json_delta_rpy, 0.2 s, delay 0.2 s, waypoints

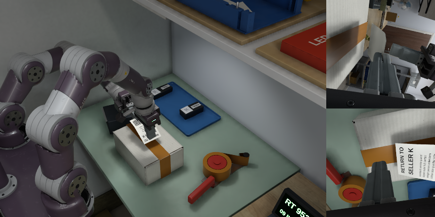R 430 -100 201, 11 -1 -99, 14 99 0, 0. L 473 26 179, -14 -98 -17, -2 -17 99, 0. Base. Camera -114 -816 1027, 51 60 -62, 74 -67 -4

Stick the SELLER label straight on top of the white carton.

{"right": {"position": {"x": 0.6, "y": 0.8, "z": -0.3}, "rotation": {"roll": 0.0, "pitch": 0.1, "yaw": -0.7}}, "left": {"position": {"x": -0.1, "y": -0.1, "z": 0.1}, "rotation": {"roll": 0.0, "pitch": -0.1, "yaw": 0.2}}, "base": {"forward": 0.1, "left": 0.0, "turn_left": 0.0}}
